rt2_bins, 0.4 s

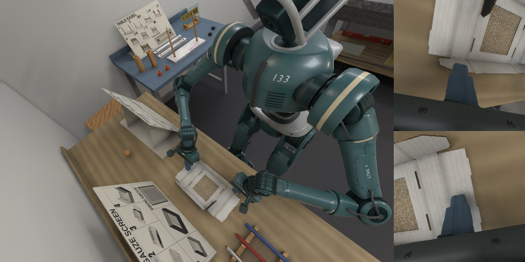R 447 -107 16, 33 17 -93, 14 -98 -13, 0. L 358 127 62, 19 -40 -90, 13 -89 43, 0. Base. Camera 526 289 846, -24 -53 -81, -78 60 -16

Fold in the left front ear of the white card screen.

0 128 128 128 128 128 128 255 97 117 114 128 128 128 254 128 128 128
